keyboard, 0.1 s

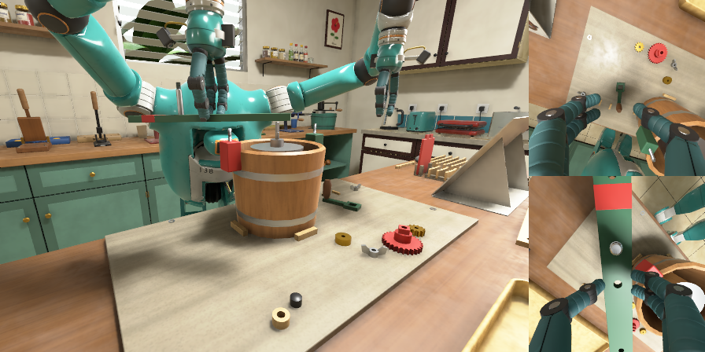R -96 10 446, -2 100 1, 13 0 99, 34, tips 0 -25 145, 12 27 147, -12 27 146. L 300 11 648, 0 100 -1, -59 -1 -81, 45, tips 0 32 145, 12 -30 147, -12 -31 146. Base. Camera 296, 0 28 96, 100 0 0

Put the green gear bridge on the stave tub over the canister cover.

R> d16 r2 w12 q4 x15 thumb 0 -1 1 index 0 -1 -1 middle 0 -1 0
